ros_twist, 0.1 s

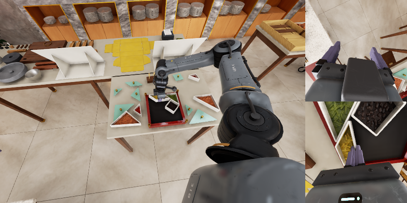R 368 -485 61, 0 0 -100, -59 81 0, 3. L 774 227 284, 50 0 -87, 0 -100 0, 94. Base. Head -61 58. Camera 193 -60 774, 25 -46 -85, -88 -48 0

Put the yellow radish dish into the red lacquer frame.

right_twist: {linear: {x: -0.001, y: 0.000, z: -0.021}, angular: {x: 0.00, y: 0.00, z: 0.00}}
right_gripper: {position: 0.000}
left_twist: {linear: {x: 0.000, y: 0.000, z: 0.000}, angular: {x: 0.00, y: 0.00, z: 0.00}}
left_gripper: {position: 0.094}
cmd_vel: {linear: {x: 0.000, y: 0.000}, angular: {z: 0.00}}
head: {pan: 0.00, tilt: 0.00}
